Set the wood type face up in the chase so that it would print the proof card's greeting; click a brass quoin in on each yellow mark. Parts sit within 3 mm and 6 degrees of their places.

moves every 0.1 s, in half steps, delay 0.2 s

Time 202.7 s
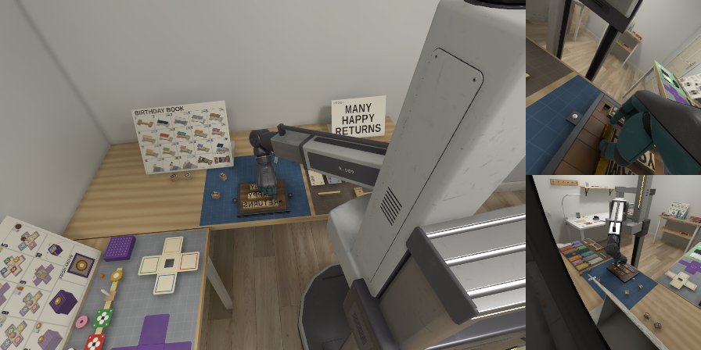C546 R489700420509600500505500400014t515523622i516570623m507533580r492530573l482531564e498644431

R501482503502502501500m499501503l500501502
R502482507503500503500m499501503l500501502
R502484511505500504500m499501503l500500503
R502490520511500504500m500501503l500500502
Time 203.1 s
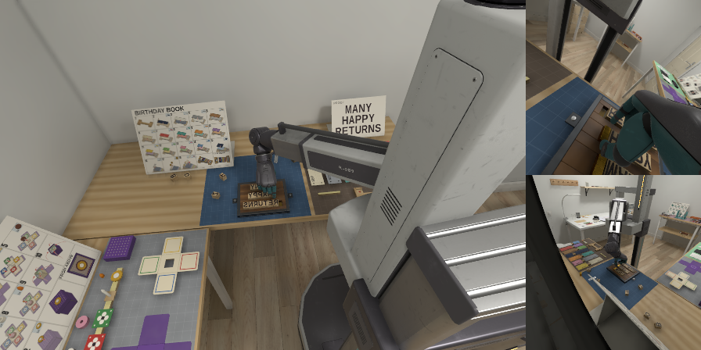C546 R489698421509600501504501400015t515523622i515572623m507534582r491531577l482532568e498642431

R501496526514500507500m500501503
R500502523514498507500m500501502l500500501
R500504519511498504500
R500506511506500502500
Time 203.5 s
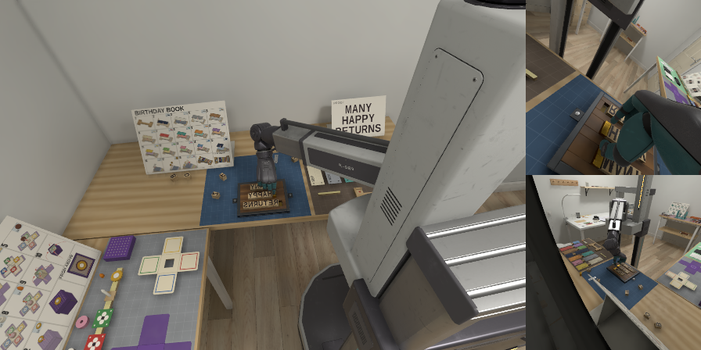C546 R489695425504599510504510401016t515523622i515572623m506535586r491531578l482532570e500638431

R502508505
R503510503501500503500
R501510503
R501510503500500500500
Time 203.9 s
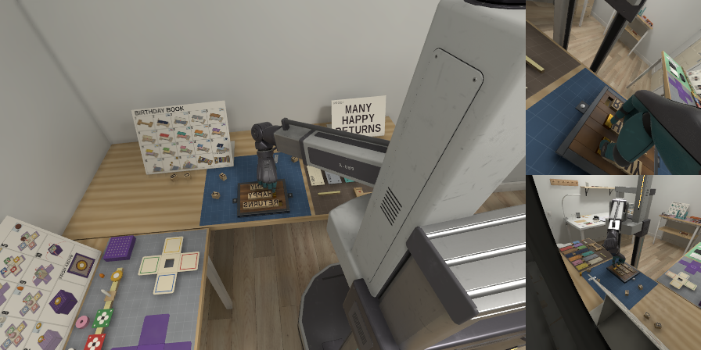C546 R489697427502599514504514401016t515523622i515572623m506536587r491531578l482532570e501638431

R501514503
R499518504
R499518504
R501518504i500503500
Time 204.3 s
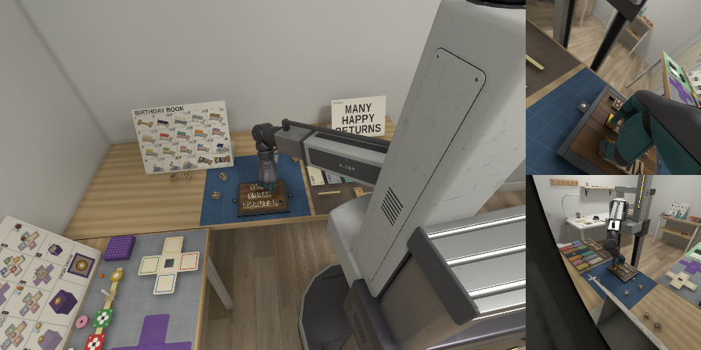C546 R489698427502599513504513401015t515523622i515570623m506536587r491531578l482532570e501639431

hold
hold
R500514506i500504501
R500508506i500505501
R501498504
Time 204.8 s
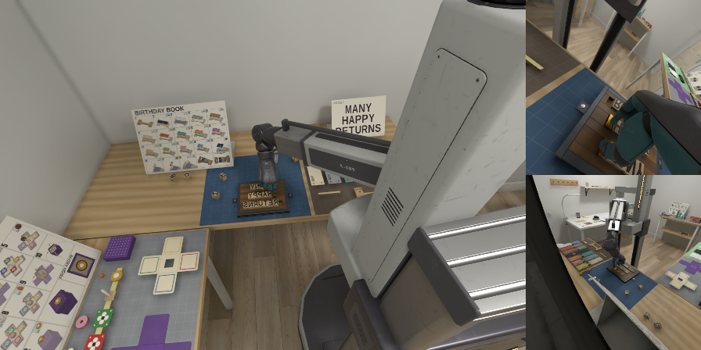C546 R489698427502599512504512401015t515523622i515570623m506536587r491531578l482532570e500639431

R502486505504502501500t500499500i500506500
R506472513502510501500t500497500i500506500
R512464526500522500500i500502500
R518464545497538501500i500499500
